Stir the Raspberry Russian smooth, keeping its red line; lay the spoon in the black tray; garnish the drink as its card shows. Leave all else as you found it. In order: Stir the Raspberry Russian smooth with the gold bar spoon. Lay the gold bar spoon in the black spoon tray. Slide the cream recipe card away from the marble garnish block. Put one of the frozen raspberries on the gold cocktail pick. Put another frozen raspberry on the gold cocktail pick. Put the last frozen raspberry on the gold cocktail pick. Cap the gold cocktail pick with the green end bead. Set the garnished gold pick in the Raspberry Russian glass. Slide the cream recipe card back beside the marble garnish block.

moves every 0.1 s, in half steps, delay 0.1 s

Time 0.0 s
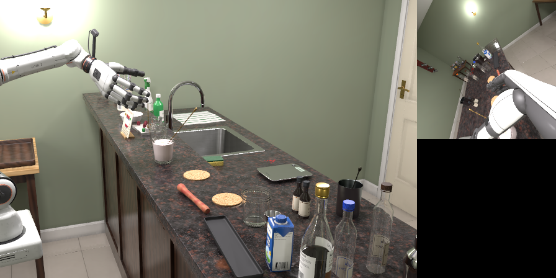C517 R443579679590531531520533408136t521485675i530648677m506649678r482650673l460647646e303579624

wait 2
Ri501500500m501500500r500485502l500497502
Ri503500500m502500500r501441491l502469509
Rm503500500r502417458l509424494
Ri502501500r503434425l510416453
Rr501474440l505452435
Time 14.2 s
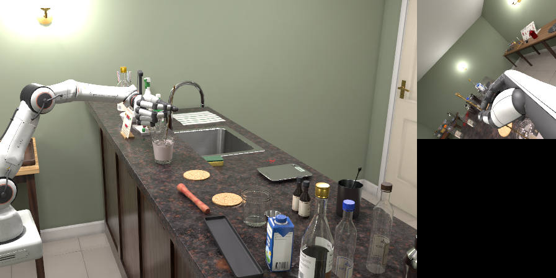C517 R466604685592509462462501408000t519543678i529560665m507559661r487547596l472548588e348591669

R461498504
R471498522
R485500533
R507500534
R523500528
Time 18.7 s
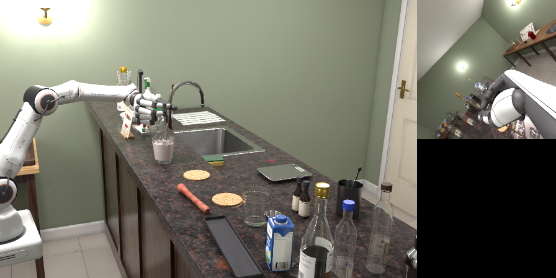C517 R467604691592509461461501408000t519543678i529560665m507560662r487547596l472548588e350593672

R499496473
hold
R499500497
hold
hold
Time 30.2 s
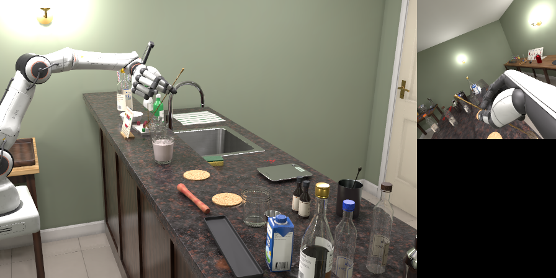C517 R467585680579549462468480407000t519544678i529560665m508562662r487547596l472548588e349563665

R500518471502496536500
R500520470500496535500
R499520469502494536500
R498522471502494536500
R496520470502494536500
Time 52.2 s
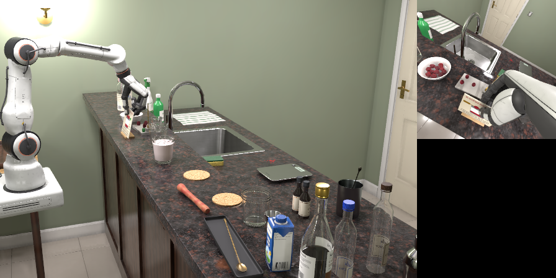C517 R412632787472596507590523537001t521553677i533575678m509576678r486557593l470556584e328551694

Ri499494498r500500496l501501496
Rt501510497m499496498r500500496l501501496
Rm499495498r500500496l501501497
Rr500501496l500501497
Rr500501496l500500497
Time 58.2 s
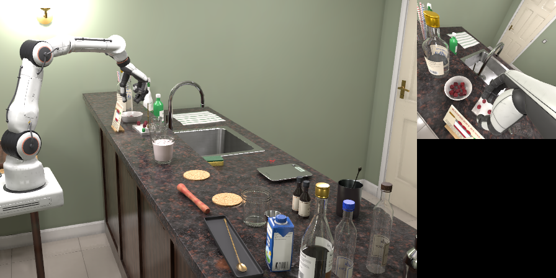C517 R411624820484599502576512564044t521534677i534599678m509599678r486558593l469556583e338555710

R537536510504468486500
R537542510504468486500
R538552508504468486500
R536556507503468488500
R531556505503474488500
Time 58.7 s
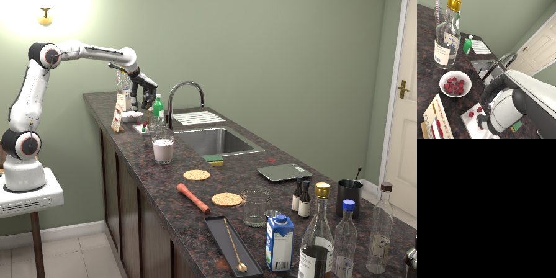C517 R422637823495600499553503585044t521534677i534599678m509599678r486557594l470556584e345558715

R526552505504478491500
R514538502502486495500
R505526498
R499510497
hold
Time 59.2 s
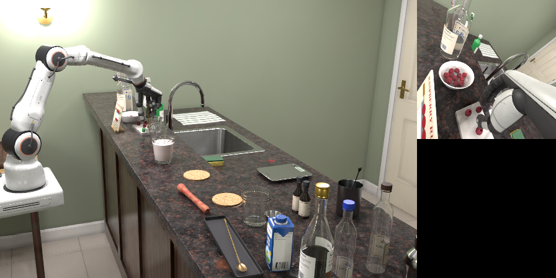C517 R426646824500600500543500590044t521534677i534599678m509599678r486557594l470556584e348560717

hold
hold
hold
R497516497503500499500t500506500i500494500m500494500
R497532497t500511500i500488500m500489500
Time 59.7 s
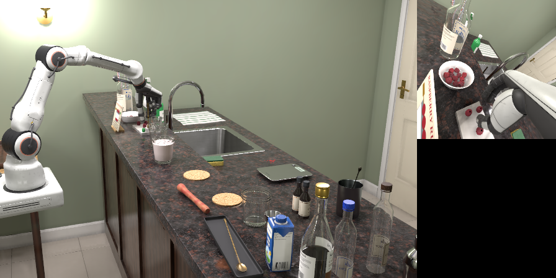C517 R426648824500600501544499590041t521535677i534598678m509597678r486557594l470556584e348560717

R498532495t500512500i500487500m500488500
R499518497t500511500i500488500m500488500
Rt500509500i500494500m500495500
Rt500504500i500496500m500496500
R499506497t501502499i500498499
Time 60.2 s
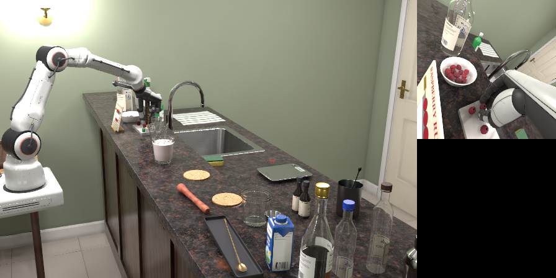C517 R426652824500600501544499590014t521548677i534583679m509583678r486557594l470556584e349560718

Rt501512496i499493497m500494497r500500498l500500499
Rt502522493i498489496m500491495r500500496l501500496
Rt503524491i498488496m499491495r500500496l501501496
R499502497t503525491i497487496m499491496r500500496l501501496
R499492497t503523492r500500496l501501497
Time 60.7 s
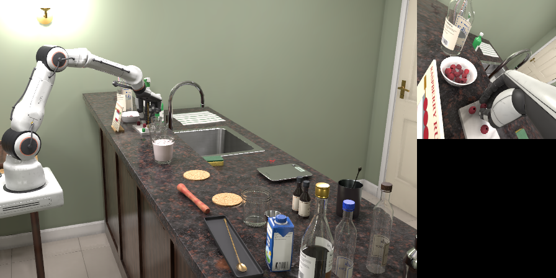C517 R426652824500600501544499590007t521551676i534580678m508578676r486557590l470556580e349560718

R500478496t502521493m500492497r500501496l501501497
R500452489t502518495i498488496m500494498r500501496l500501497
R504430480t501514495i498490496m500495498r500501496l500501497
R509412469503500499500t501513496m500496498r500501496l500501497
R512410459t501511497i498493498m500497499r500501496l500501497
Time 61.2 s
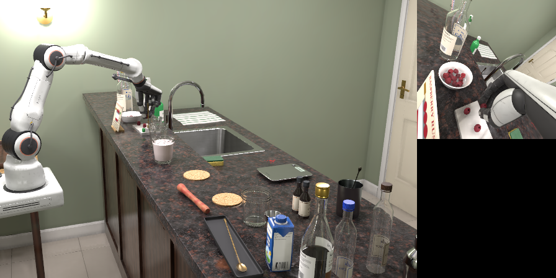C517 R426641822501600502544498590007t521551676i534580678m508578677r486558583l470558575e347559715

R514412454t501510497i498493498r500501497
R516416448500500500500t501511497r499502498l500501499
R521424437t500509497
R523436429500500500500m500498499r499502499
R523458427502500501500t500508498i498493498
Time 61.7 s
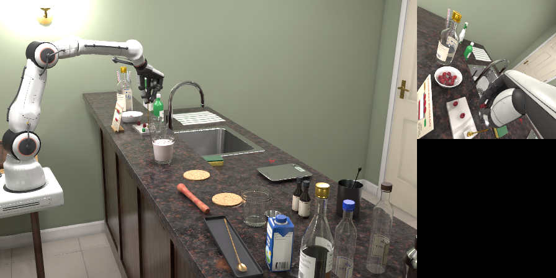C517 R431619808501600503544496590008t521550676i534581678m508579677r485560580l469560572e343555707

R522484431t500508498
R516502448500500500500
R510506467
R503502484
R499500493t500507498i499494498m500499500
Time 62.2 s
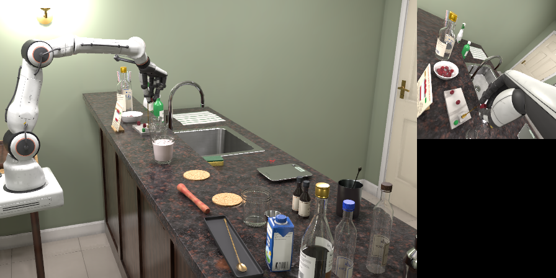C517 R436617795502600505544495590009t521550676i533581679m508579677r485561580l469560572e340554701

R499500497
hold
Rt500506498
Ri499495498
hold
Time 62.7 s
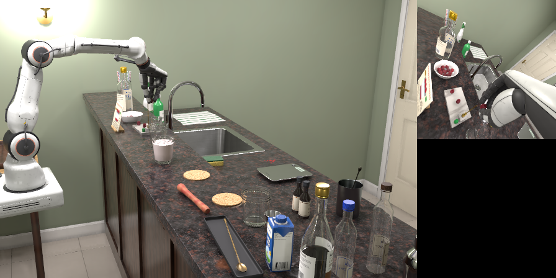C517 R436617795502600504544495590009t521550676i534580679m508579677r485561580l469560572e340554701

Rt501507498i499495498
R496498498t501510497i498493497m500497498
R490498502t501511497
R482498505t501512496i498492497
R480498506t501515495i498491497m500496498
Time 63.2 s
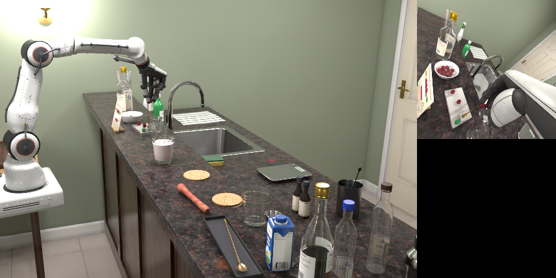C517 R434617796502600504544495590008t521550676i534580678m508578676r485561580l469560572e339553701

R482496505t501516495i498490497m500495498
R490498502t501517495i498489496m500494498
R496502498
R499506497t501516495
R499508497t501514496i498491497m500496498
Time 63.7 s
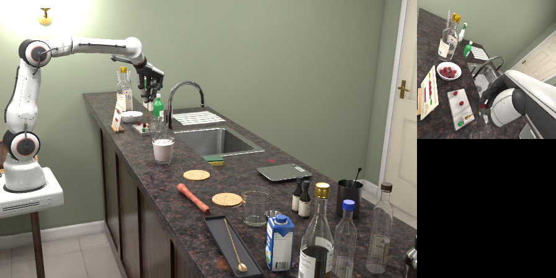C517 R432617797502600504544495590007t521551676i534580678m508578677r485561580l469560572e338553700

R499510497t501512496i498492497
R499514497t501511496m500497498
R499518497t501510497i498493497
R499522497t501512497
R499536497t502517495i497490497m500495498
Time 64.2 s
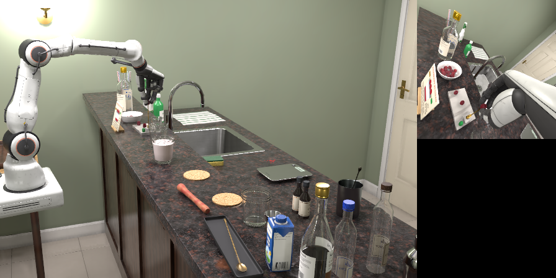C517 R432620797502600505544495590008t521550676i534580678m508578676r485561580l469560572e338553700

R499550497t502519494i497489496m500494498
R501562498
R499566497t501517495m500495498
R499566497t501516495i498490496
R499560497m500496498
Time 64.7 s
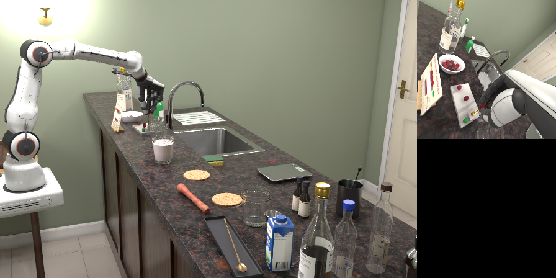C517 R432633797502600504544495590007t521550676i534580678m509578676r485561580l469560572e339553701

R499546497t501515496i498491497
R499530497
R499516497
hold
Rt501512496m500497499
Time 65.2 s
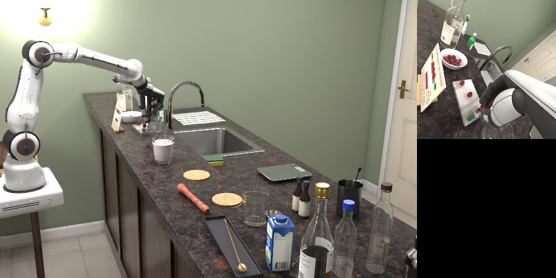C517 R432641797502600505544495590008t521551676i534580678m509578676r485561580l469560572e341554702

Rt501511496i498491497
Rt501508498i498493498m500498500
Rt500503500i500498500m500499500
R499506497500498500500t500500501i500501500m500501500
Rt500499500i500502500
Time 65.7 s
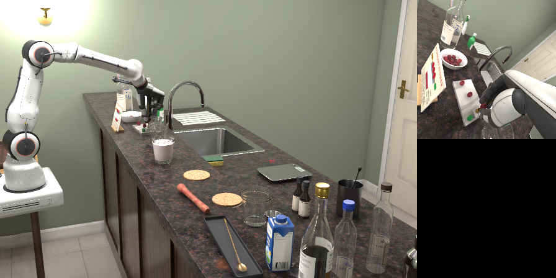C517 R432641797502600505544495590009t521549677i534581678m509579677r485561580l469560572e341554702

R499504497500500500500i500502500m500502500
Rt500498499i500502500m500503500
Rt500495499i500507499m500507500r500499502l500499502
Rt501489500i500512500m500513501l500500504
Rt501487500i500515500m500515501r500497508l501498505
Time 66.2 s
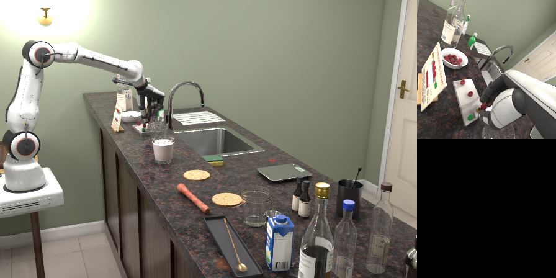C517 R432642797502600504543495590025t521543676i534590678m509588677r485560581l468559574e341554702

Ri500510500m500511501r500498506l502497508
Rt500496500
Rr500500503l501498504
Rr500500503l500500502
Rr500500503l500500502
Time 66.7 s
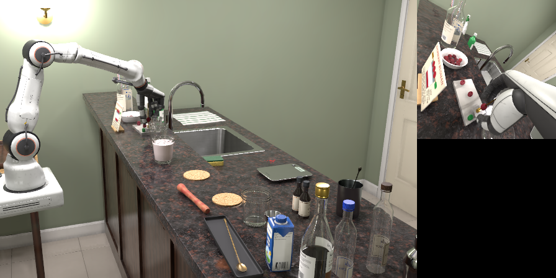C517 R432642797502600505543495590044t521534676i534599678m509599678r486558589l470556582e341554702

Rr500500503l501500502
R502488496r500500503
R504474495
R509458491
R516450488
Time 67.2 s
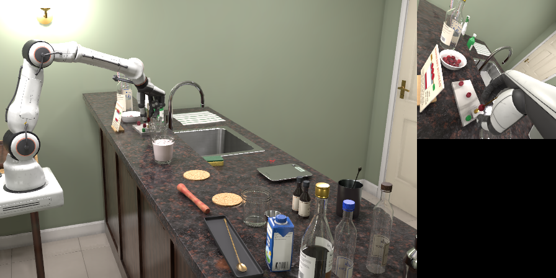C517 R434637796502600505543495590045t521534676i534600678m509599678r486558593l470556585e341554702

R526452485
R529462484
R511474494500498500500
R487480505500496500500
R458480521497494501500
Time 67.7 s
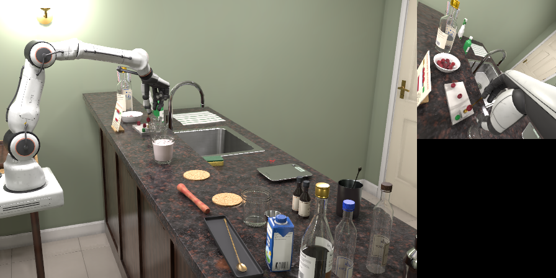C517 R438628794502600505542495590045t521534676i534600678m509599678r486558593l470556585e342554702

R440482532497494501500
R440496537497492501500
R451514537499492502500
R474544539499494502500
R492568538499494502500
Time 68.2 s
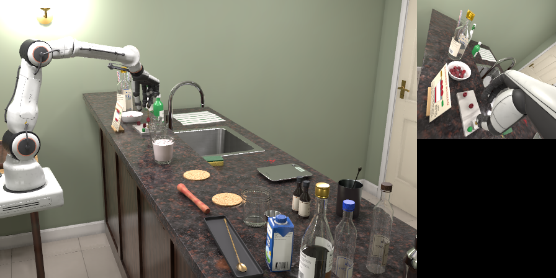C517 R424630805501600502536498593045t521534676i534600678m509599678r486558593l470556585e340554704

R504576535
R510566526500498500500
R508546512
R503528503503498499500
hold
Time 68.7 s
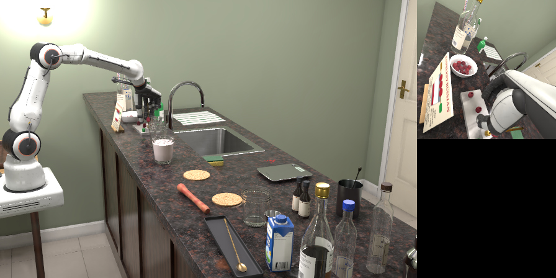C517 R426646811500600501533499594045t521534676i534600678m509599678r486558593l470556585e346557710

hold
R500498496
hold
hold
hold
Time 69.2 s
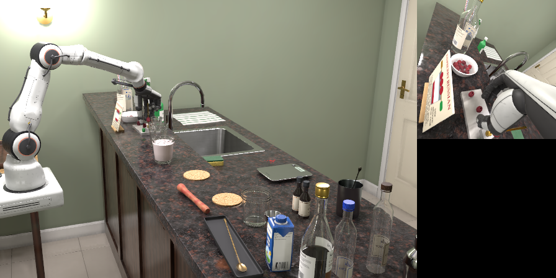C517 R426647811500600502533498594045t521534676i534600678m509599678r486558593l470556585e346557710

R497516497500502500500t500505500i500495500m500494500
R497534497t500510500i500489500m500489500
R497532497t500511500i500489500m500488500
R499518497500500500500t500510500i499488500m500488500
Rt500509500i499495500m500495500
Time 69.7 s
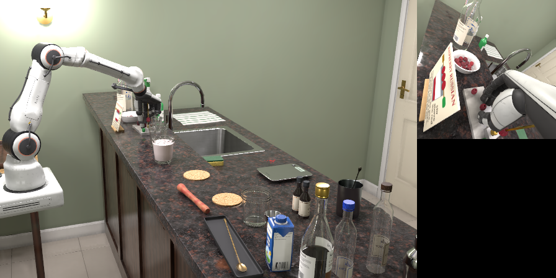C517 R426652811500600502534499594021t521544677i534587678m509585678r486558593l470556585e347557711

Rt500505500i500495500m500496500
Rt500505500i500497500
Rt500504499i500499500m500498499
Rt501516496i499494498m500493497r500500498l500500497
Rt502526491i498489496m499489495r500500496l501500496
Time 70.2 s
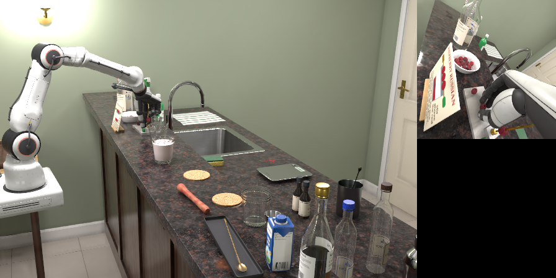C517 R426652811500600501534499594010t521549677i534582678m509579677r486558593l470556584e347557711

Rt502525492i498488496m499490496r500500496
R498494499t502521493r500500496l501501496
R499480497t502519494i498489496m500492497r500500496
R497454492t502515495i498491497m500494497r500501496l501501497
R494430484t502512496i498492497m500497499r500501496l500501497
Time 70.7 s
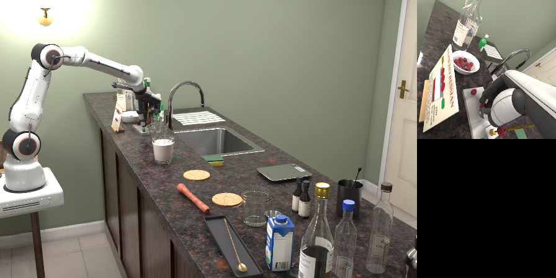C517 R426648811500600501534499594003t521554676i535582678m508574675r486558586l470557578e346557710

R491416476t502507498i498493498m501502501r500501496l500501497
R491410470t501505498i498494498m501503501r500501496l500501497
R496410465502500501500t501503499i498494498m501503501l500501497
R502410461t500502499i498494498r499502498
R513420460502500501500t501503499l500501499
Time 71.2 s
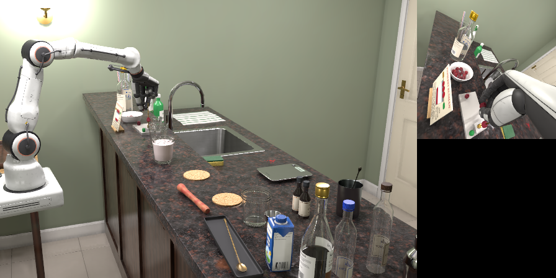C517 R424625803500600503534497594005t522553676i534583679m509575675r486559581l469559573e339553702

R527434459t501505499i498493498r499502499
R540464463500500500500t501507498i498490496m500501501
R548488471i497489496r500501499
R541504481500500500500i498492497
R527506488m500502501
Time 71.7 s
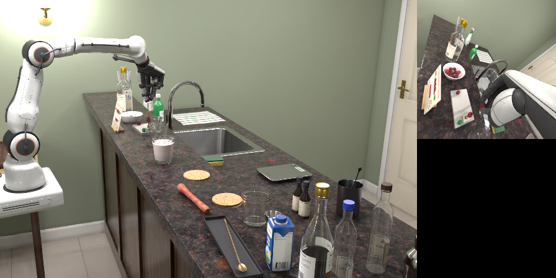C517 R434616796501600504534496594005t522553676i534583678m508575675r486561580l469559573e342554702

R510504491
R502498496i498491497
R499496497501500498500i497490496
hold
hold
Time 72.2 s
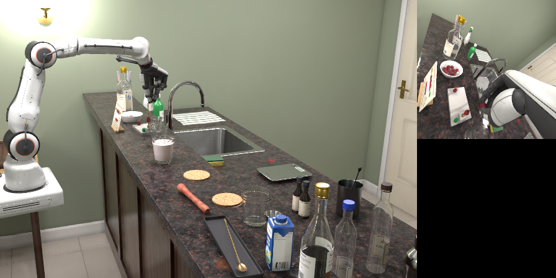C517 R436617795501600505534495594005t521553676i534583678m508575675r486561580l469559573e343554702

R489496500t502509497i498488496m501501501
R481494503t502510497
R479494502
R482496501i497490497l500500499
Rt501509498
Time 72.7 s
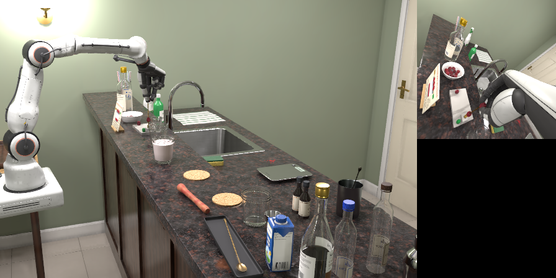C517 R433616796501600505534495594004t522553676i535583678m509575676r486561580l469559572e341554701

R496500498t501508498i497491497
R499506497t501506498m500502501l501500500
R499508497t501504499i498492498m500503502
R499510497t501503499i498493498m500504502
R499510497t501502499i498494498
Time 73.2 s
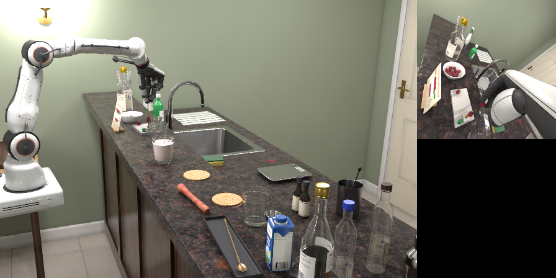C517 R432618796501600505534495594005t522553676i534583679m508575676r486561579l469559572e340554701

R499512497t501501500i499495498m501504502r500500501l501499501
R499516497m501505502r500499502l501499502
R499526497t501504499i498493497m501503501
R499538497i498493498r499500500
R499552497r500501499l500501499
